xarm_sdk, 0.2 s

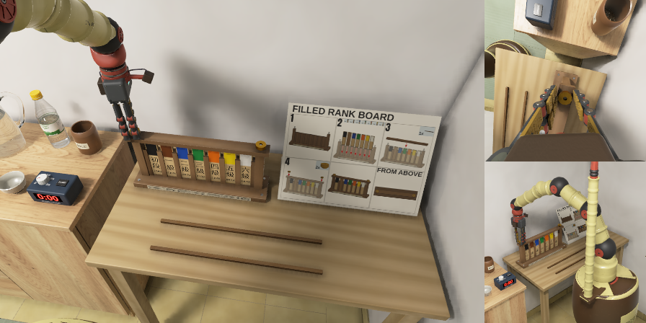R 698 109 990, -1 0 -100, 96 26 -1, 36. Base. Camera 21 -310 1605, 69 10 -72, 15 -99 0
arm.set_servo_cartesian([698.2, 109.2, 989.8, -179.5, 0.0, 105.4])
arm.set_gripper_position(230)
base.move(0.0, 0.0, 0.0)

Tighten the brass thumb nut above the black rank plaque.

arm.set_servo_cartesian([695.9, 108.6, 989.2, -179.9, -0.2, 133.8])
base.move(-0.1, -0.2, 0.0)
